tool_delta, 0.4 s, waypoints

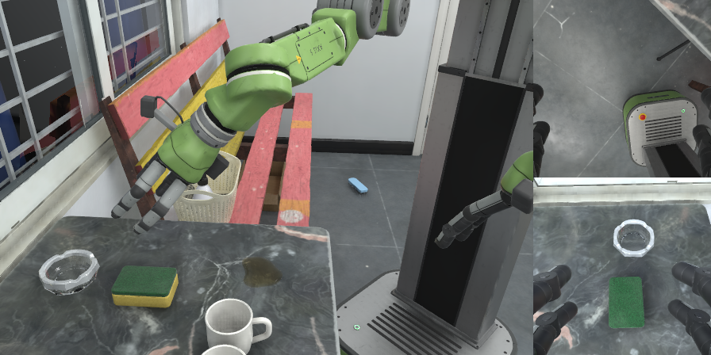R -181 325 535, -68 73 5, 7 0 100, 83, tips 18 -50 147, 18 50 146, -18 50 146, -18 -50 146. L 271 317 364, -15 99 3, -54 -11 84, 126, tips 18 74 147, 18 -74 147, -18 -74 147, -18 74 147. Camera 1257, 0 47 88, 100 0 0

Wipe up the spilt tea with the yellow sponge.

R470499531500500500501t500500500i500500500m500500500r500500500 L495496543500500500500
